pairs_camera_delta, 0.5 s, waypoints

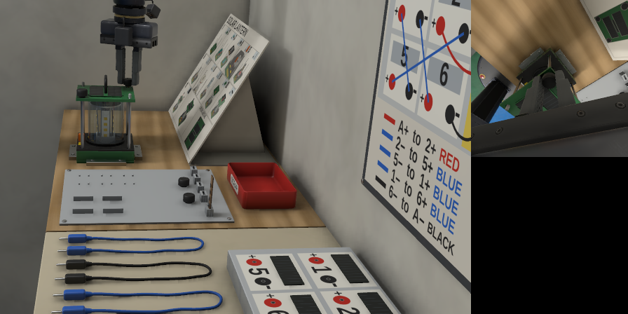R -228 -167 1495, -7 95 32, 98 13 -17, 20. Base. Camera 1283, 7 -95 -31

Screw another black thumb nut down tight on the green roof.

position x=+0 y=+0 z=+0 rotation rx=-4.6 ry=+63.6 rz=+20.9 grip=-6 | base forward=+0 left=+0 turn_left=+0.0
